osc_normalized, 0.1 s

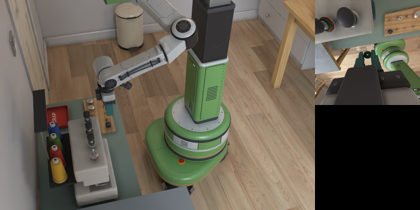R 511 313 990, 0 0 -100, -8 -100 0, 23. Base. Camera 709 1486 2128, -24 -69 -69, -94 33 0

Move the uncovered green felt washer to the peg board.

[-0.010, -0.113, -0.078, 0.000, 0.000, 0.000, 0.63, 0.000, 0.000, 0.000]
